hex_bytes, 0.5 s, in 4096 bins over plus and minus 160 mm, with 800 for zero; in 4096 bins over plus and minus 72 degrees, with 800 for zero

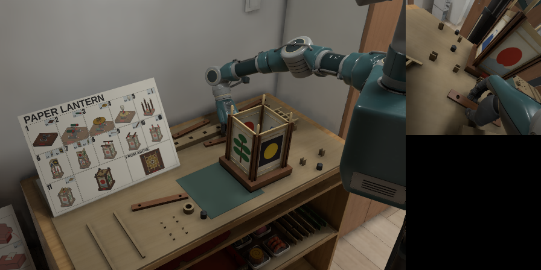R 109 856 1199, 0 100 0, 38 0 -93, 18, tips 15 26 124, 24 58 126, 7 60 125, -10 40 66, -22 39 60. Base. Camera 881, 0 58 82, 100 0 0

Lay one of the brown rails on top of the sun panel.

80281170F7FE8007F9FFF8179097A67E979E7C87F37847C88018007C780C8107D2800800800
